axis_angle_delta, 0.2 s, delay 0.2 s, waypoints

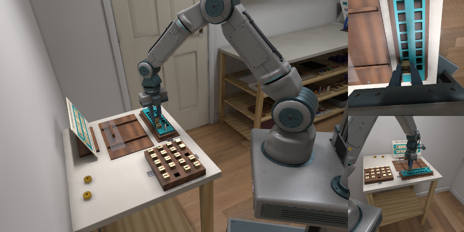R 560 -151 73, 0 0 -100, -80 -60 0, 18. Base. Camera 243 714 615, 23 -83 -51, -97 -22 -8

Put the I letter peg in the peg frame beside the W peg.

position: 0.0 -0.1 -1.6; rotation: -0.51 0.85 -0.09 0.2; gripper: 0.0
base: 0.0 0.0 0.0
